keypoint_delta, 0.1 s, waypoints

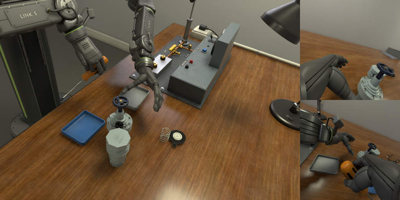R -118 425 601, 13 95 28, 67 12 -74, 6, tips 12 30 103, 19 49 104, 6 48 104, -8 37 48, -18 35 43. L 23 453 499, -44 48 -76, -86 0 50, 81, tips 12 18 99, 18 -97 100, 3 -98 101, -11 -98 97, -23 -93 82. Camera 566, 8 67 74, 99 -12 0

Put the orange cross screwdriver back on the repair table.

R527533548460508472454508484t503518493i500493497m499493496r500500500l500499500 L500500500t500500500i500500499m500501501r500500501l500497498
